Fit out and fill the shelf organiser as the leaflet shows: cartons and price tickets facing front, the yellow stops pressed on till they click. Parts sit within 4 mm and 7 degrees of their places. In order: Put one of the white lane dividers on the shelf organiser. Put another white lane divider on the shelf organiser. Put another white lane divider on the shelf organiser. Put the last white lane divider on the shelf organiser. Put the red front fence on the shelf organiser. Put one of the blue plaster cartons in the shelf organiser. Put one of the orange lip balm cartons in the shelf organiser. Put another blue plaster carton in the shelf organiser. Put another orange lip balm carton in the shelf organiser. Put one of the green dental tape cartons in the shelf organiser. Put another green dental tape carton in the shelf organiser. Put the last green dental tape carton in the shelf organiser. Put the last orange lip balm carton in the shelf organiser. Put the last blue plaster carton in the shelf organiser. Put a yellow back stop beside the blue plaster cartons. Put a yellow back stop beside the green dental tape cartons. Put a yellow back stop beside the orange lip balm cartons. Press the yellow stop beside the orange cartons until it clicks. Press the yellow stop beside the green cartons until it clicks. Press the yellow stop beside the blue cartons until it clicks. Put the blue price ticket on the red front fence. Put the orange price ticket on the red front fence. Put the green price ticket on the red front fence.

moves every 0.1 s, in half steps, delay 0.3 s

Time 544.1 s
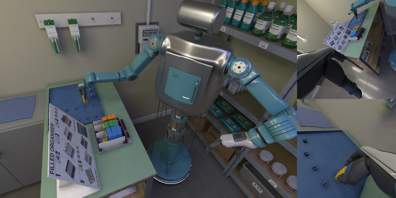C540 R386696486490599490431500573022t515522625i516572626m506544574e475652503 L580639335500600500598500482096t515512623i521394624m504394625e656618366

Rt500505500i500495500
Rt500501500i500499500
Rt500505498i500495498m500500499
Rt501510497i501490497m500500497
Rt501514496i502487496
Rm500500497
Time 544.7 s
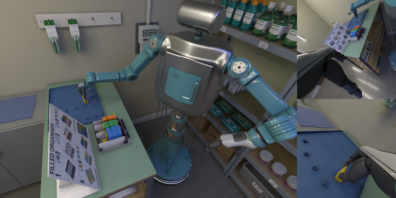C540 R386696486490599490431500573012t515528625i515567626m506544574e475652503 L580639335500600500598500482096t515512623i521394624m504394625e656618366

Ri502487496m500500497
Rm500500497
Rm500500497
hold
Ri501488497m500500497
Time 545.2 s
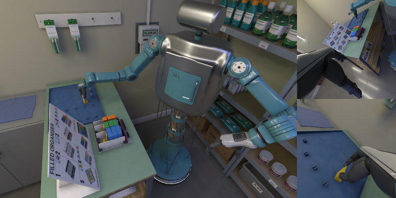C540 R386696486490599490431500573010t515529624i516565625m506544570e475652503 L580639335500600500598500482096t515512623i521394624m504394625e656618366

R502490499
R502470499502498499500
R509456485500480500500m500500497
R525454463498450501500
R538464443498428501500
R545474434498416501500e519496562
